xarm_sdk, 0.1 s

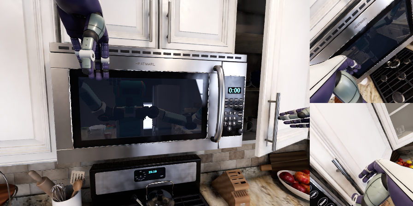R 501 -598 1569, 82 46 -34, 49 -87 0, 40, tips 15 22 122, 22 78 123, 4 76 123, -12 74 119, -29 76 107. L 396 51 1706, 0 0 -100, -100 0 0, 93, tips 15 10 122, 21 -103 119, 4 -105 123, -13 -106 119, -28 -101 98. Camera 119 -17 1665, 98 -18 -9, -18 -98 0
right.set_servo_cartesian([501.5, -598.1, 1568.8, -179.7, -70.1, 29.0])
right.set_gripper_position(369)
right.move_thumb(15.1, 21.6, 121.8)
right.move_index(21.5, 78.3, 122.9)
right.move_middle(4.3, 75.7, 122.8)
right.move_ring(-12.5, 74.3, 119.4)
right.move_little(-28.5, 76.1, 107.4)
left.set_servo_cartesian([396.1, 51.2, 1706.0, 180.0, 0.0, -89.9])
left.set_gripper_position(850)
left.move_thumb(15.0, 9.7, 122.0)
left.move_index(21.3, -103.4, 119.1)
left.move_middle(4.0, -104.9, 122.9)
left.move_ring(-12.6, -105.6, 119.4)
left.move_little(-28.4, -101.5, 98.4)

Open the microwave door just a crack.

right.set_servo_cartesian([475.4, -599.2, 1585.1, -179.9, -69.3, 29.8])
right.set_gripper_position(426)
right.move_thumb(15.2, 17.5, 121.5)
right.move_index(20.5, 79.3, 122.9)
right.move_middle(4.4, 77.9, 122.8)
right.move_ring(-12.5, 78.5, 118.9)
right.move_little(-28.0, 79.5, 107.0)
left.set_servo_cartesian([392.4, 52.0, 1706.4, 180.0, 0.0, -89.8])
